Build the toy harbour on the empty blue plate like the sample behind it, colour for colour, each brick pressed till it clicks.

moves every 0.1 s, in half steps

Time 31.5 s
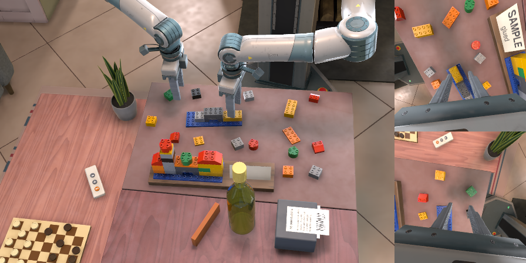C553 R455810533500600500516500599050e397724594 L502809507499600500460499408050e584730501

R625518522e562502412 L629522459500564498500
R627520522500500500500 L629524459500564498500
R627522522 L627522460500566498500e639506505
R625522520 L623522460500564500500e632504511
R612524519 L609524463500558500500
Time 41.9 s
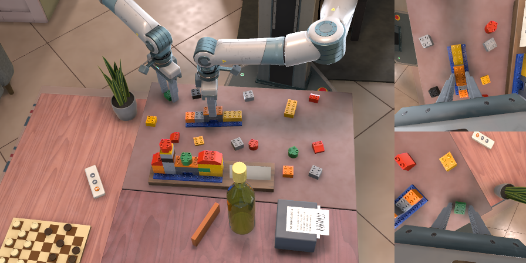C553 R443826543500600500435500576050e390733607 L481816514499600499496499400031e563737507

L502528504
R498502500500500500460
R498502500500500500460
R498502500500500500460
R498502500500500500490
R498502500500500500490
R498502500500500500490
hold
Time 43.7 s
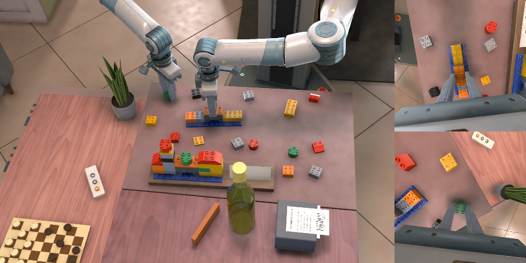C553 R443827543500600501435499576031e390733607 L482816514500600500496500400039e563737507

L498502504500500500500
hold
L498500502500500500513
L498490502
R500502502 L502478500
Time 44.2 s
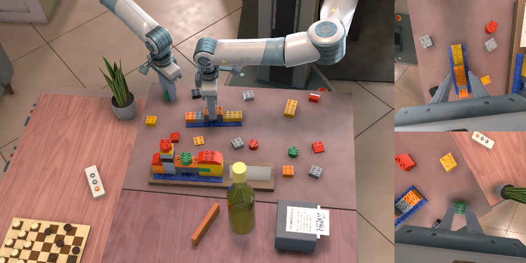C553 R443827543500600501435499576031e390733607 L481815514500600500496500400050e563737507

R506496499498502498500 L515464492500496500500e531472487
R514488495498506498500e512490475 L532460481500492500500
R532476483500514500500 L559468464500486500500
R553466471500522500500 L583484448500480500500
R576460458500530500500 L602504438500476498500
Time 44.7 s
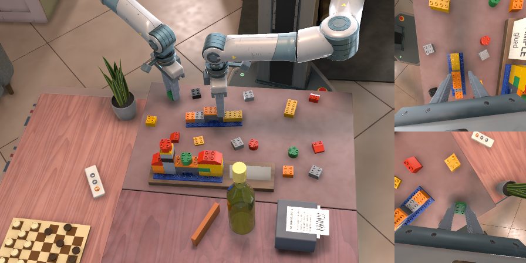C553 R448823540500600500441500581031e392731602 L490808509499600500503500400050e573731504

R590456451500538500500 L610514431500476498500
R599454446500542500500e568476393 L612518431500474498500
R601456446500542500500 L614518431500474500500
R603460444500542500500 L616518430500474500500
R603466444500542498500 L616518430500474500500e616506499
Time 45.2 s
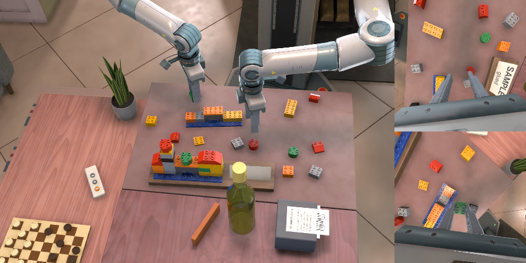C553 R467814529500600500465500594031e404726583 L513811494499600500521500402050e598733500

R603476444498544498500 L614518431500474498500
R601484446498542498500e594490409 L612518431500474498500
R590496453498538500500 L602522438500478498500
R575504463500530500500 L589524447500480500500
R550510475500522500500 L561524464500486500500
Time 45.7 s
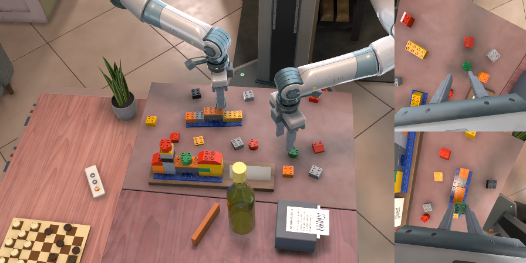C553 R490809516500600500498500600031e421725566 L539816477500600501540501408050e618735501

R527512485 L536518478498490498500
R510510495498506498500 L515512490498496498500
hold
hold
hold
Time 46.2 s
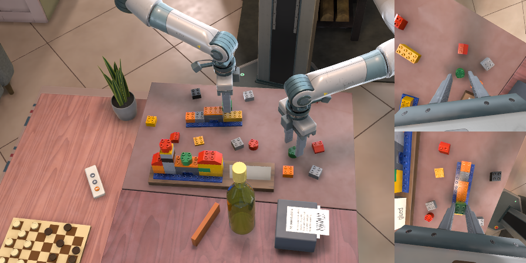C553 R494811514500600500504500600031e424726564 L544818474500600500544500410050e621736502

hold
hold
hold
R500500504
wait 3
R498512500 L498516502
R498522500500502500500 L498530504
R498528500 L498540504
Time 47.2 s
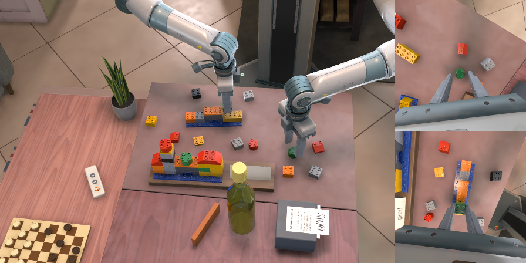C553 R494812514500600500504500600031e424727563 L544821474500600500544500410050e621737502

R498530502 L498538502
R498530502 L498528502
R496530502 L498520502
R496524502
R496520502 L498504502500500500460
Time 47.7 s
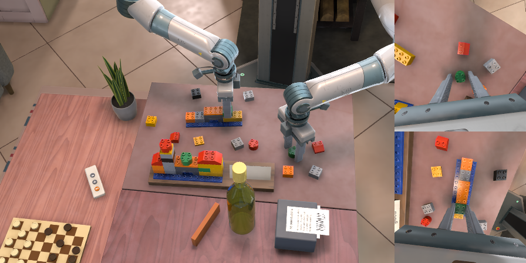C553 R494818514500600500504500600031e424731563 L544827474500600500544500410050e620741502

R496518502 L498500502500500500460
R498518504 L498500504500500500460
R496520504 L498500502500500500490
R496520504 L498502502500500500490
R496520504 L498500502500500500490
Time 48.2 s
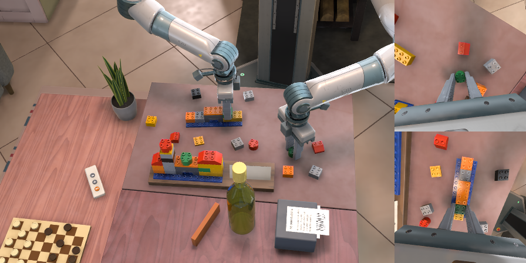C553 R494820514500600500504500600031e424733563 L544827474500600500544500410031e620741502

R496520504500500500500
hold
L498502500
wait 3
R498508504
R498498502
hold
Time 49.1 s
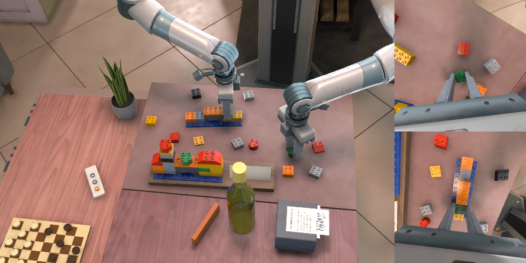C553 R494820514500600500504500600031e425733563 L544827474500600500544500410031e620741502

R498500502500500500510
R500500504500500500506
hold
hold
R498500502500500500513 L498500504
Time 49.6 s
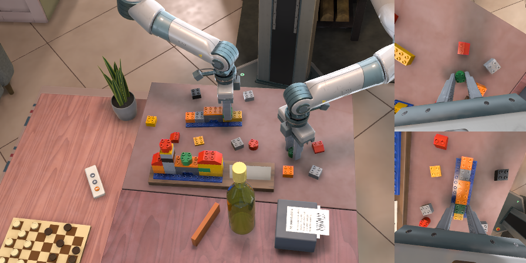C553 R494820514500600500504500600037e424733563 L544827474500600500544500410031e620741502

R498492502 L493494507500502500500e502494500
R494480501 L483488512500504500500
R482468502 L464478524500508500500
R464460503500502500500e494470505 L443474538500512500500e488498499
R438464504500504500500e478472518 L421470552500518500500e453490493
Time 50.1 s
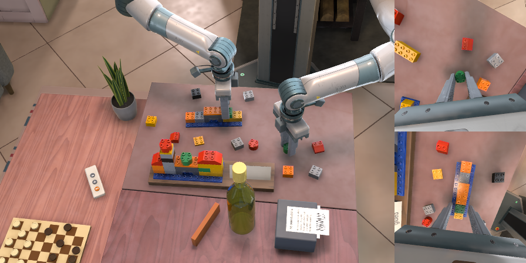C553 R492816514500600500504500600050e423729565 L540824477500600500541500409031e617739501

R412472503500506500500e465478530 L404470562500522500500
R392488503500506500500e454492541 L394468567500524498500
R380498504500506500500e452496545 L392468569500524500500
R376506504500508500500 L392470571500524500500
R374508502500508500500 L392470571500524500500
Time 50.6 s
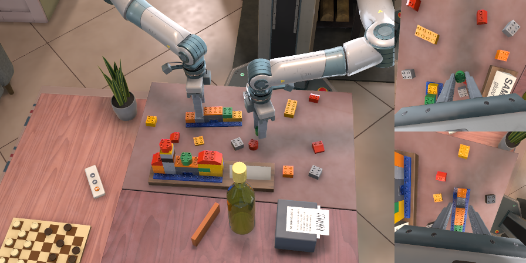C553 R469812514500600500509500600050e410727576 L517816492500600500524500403031e598735500

R374512502500508500500 L390470569500526500500
R374514502498508502500 L390472569500526500500
R376516504498508502500e473504535 L392474569500524502500
R380516504e477502534 L394478569500524502500e411494519
R392518503500506500500 L407486561500520502500e424494520
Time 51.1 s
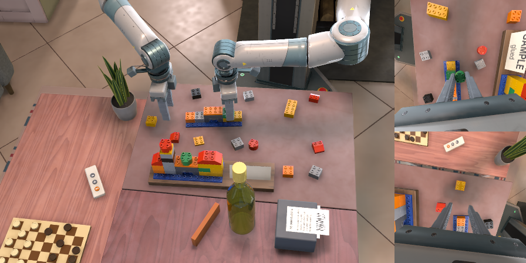C553 R441814514500600500515500599050e400728589 L493810507500600500505500400031e575733503

R408520503e488510517 L423498552500518500500
R436522502500504500500 L447506535
R462522502 L468514521500508502500
R482510500 L485508510
L494504505
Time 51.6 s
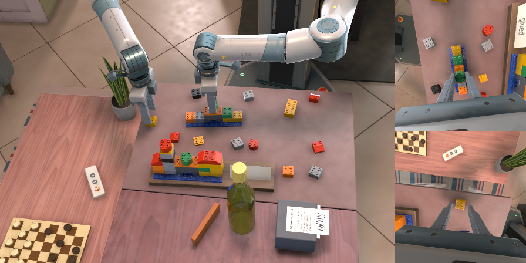C553 R428818514500600500517500598050e397731593 L482811514500600500495500400031e564734507

hold
R498502504
hold
R498504502 L498502502
R498518502 L498506502
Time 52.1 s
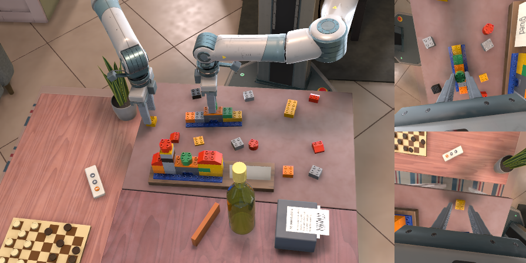C553 R427818515500600500517500598050e397731593 L481811514499600501495500400031e564734507

R498532502 L498512502
R498540502 L498518502500500498500
R500540502 L498518502
R500530502 L498518502
R500520502 L498516502
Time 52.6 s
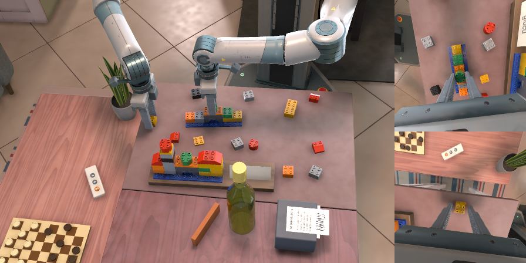C553 R428825514500600500517500598050e398735592 L481813514500600501495501400031e563736507

R498510502 L500522502
L500522502
L500522502
R498504500500500500460
R498504500500500500460 L500522502500500500500
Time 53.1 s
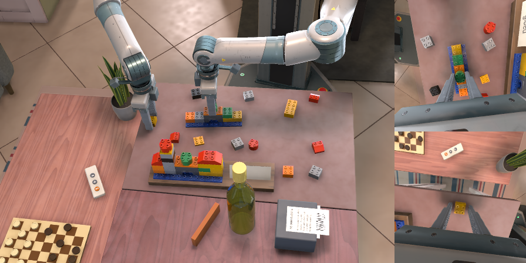C553 R428826515500600500517500598038e398735592 L481814514500600500495500400031e563736507

R498502500500500500462
hold
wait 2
L500508502e514496495
L498496502
hold
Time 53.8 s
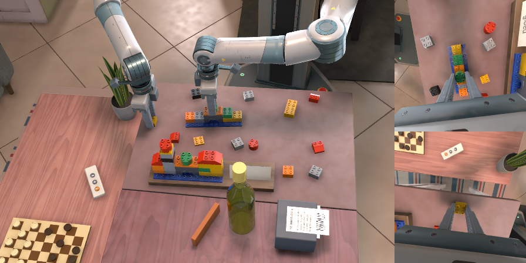C553 R427826514500600500517500598030e398735592 L481814514500600500495500400031e563735507

L498498502500500500510
L498500502500500500506
hold
hold
L500500502500500500514
L500492502
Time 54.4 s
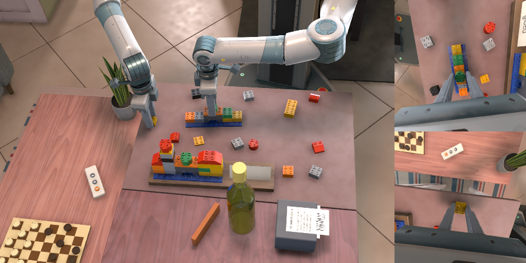C553 R427826514500600500517500598030e398735592 L481814514500600500495500400037e563735507

L502480502498498500500
R506496503 L515466505498490500500
R516488502 L531456505500482498500
R540472502500498500500 L559462508500466498500
R566462502500496500500 L583476508500452500500
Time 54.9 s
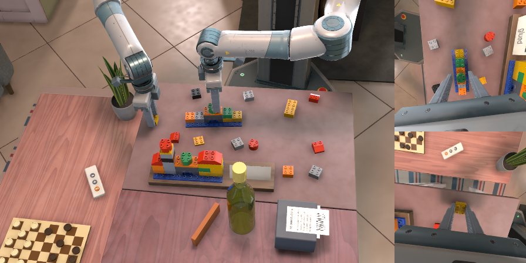C553 R429825515500600500518500598030e398734592 L485807514500600500502500400051e568731505

R593452501500496500500e528468457 L604498512500440500500
R611448501500494500500e535468446 L616514513502434500500e624502474
R619446501500494500500e544466439 L622524514502432498500
R623448502500492500500e552466435 L624526514502430498500
R623450502500494498500 L622528514502430498500
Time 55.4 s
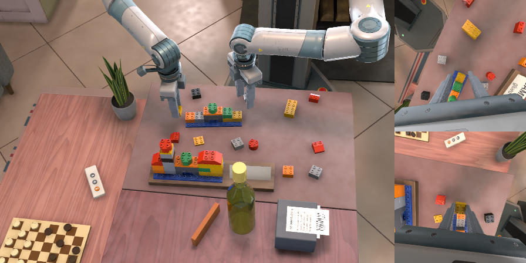C553 R454813514499600500513500599030e404727583 L511808516500600500552500415051e592730500

R625456502500494498500 L624530514502430500500
R627464500500494498500 L622526514500430500500
R629476502502492500500 L620526514500430498500
R631494503502492500500e589494419 L606528514502438498500
R627508502500494498500e595498420 L590530511502448498500
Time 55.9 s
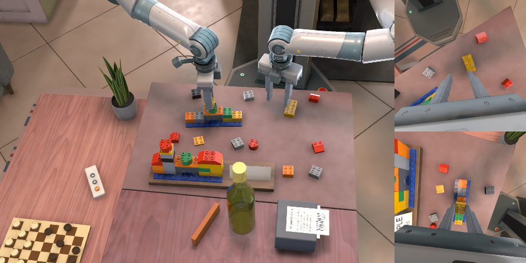C553 R482805514499600500508500600030e417723569 L538814519500600500588500453051e618735501

R613526501500494498500 L561526508500464498500
R591534501 L537522506500478498500
R560534502 L515512505
R534528503498498498500
R516518502
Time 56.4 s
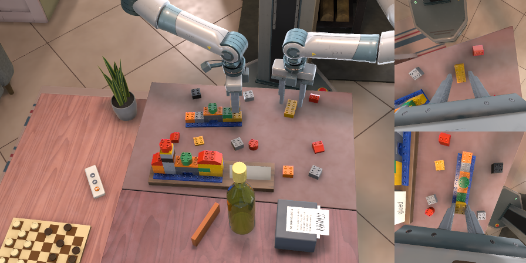C553 R501811513500600501505499600030e429726560 L547818519500600500595500469051e626738503

L498500502500500500500
R500504502500500500500
R498502502
L498502502
R498502502 L498504502
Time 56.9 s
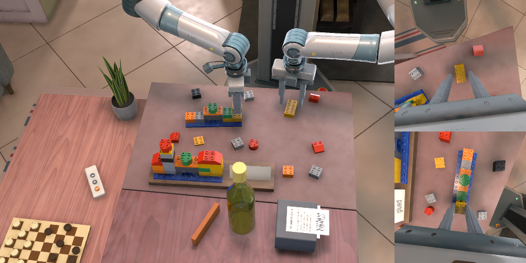C553 R502812513500600500504500600030e430727559 L547818519500600500595500469051e626738503

R498508502 L498516502
R496516500 L500530502
R496522500 L500540502
R498524500 L500540502
R496524502 L498530502
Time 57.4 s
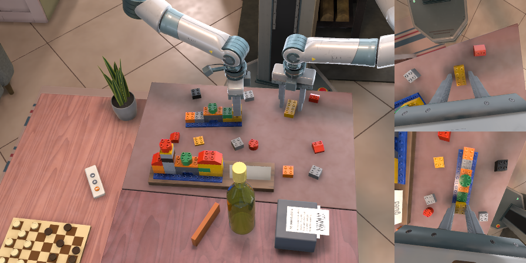C553 R502816513500600500504500600030e430729559 L547824519500600500595500469051e626741503

R496524502 L498520502
R494520505
R496518502 L498504502500500500460
R498518502 L498502502500500500460
R498518502 L498500502500500500461
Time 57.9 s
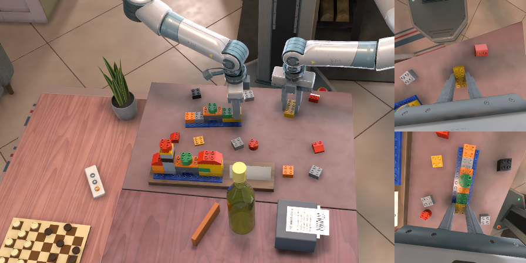C553 R501820513500600500504500600030e430732559 L547827519500600500595500469031e626743504

R498520504
R498522504
hold
hold
hold
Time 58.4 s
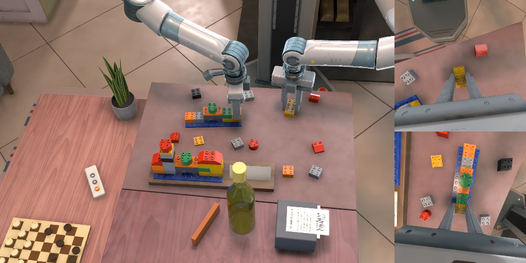C553 R501820513500600500504500600030e430733559 L547826519500600500595500469031e626743504

R498508504
R500496502
hold
R500500502500500500510
R498500502500500500506
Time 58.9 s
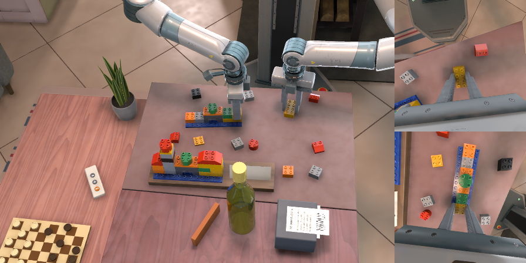C553 R501820513500600500504500600035e430732559 L547827519500600501595500469031e626743504

hold
R498502502
R498500502498500500513 L500502502
R496492502
R492478503e513480491 L498500502
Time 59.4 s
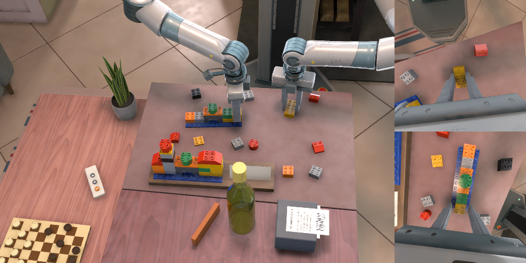C553 R501820513500600500504500600049e430732559 L547827519500600500595500469031e626743504

R477458506500498500500 L490494503498506500500
R457442510500496500500 L480486500498514500500
R428438519500492500500 L458474498500530500500e477476492
R404448529500488500500 L435464494500548500500
R390466545502486500500 L409456491500566500500
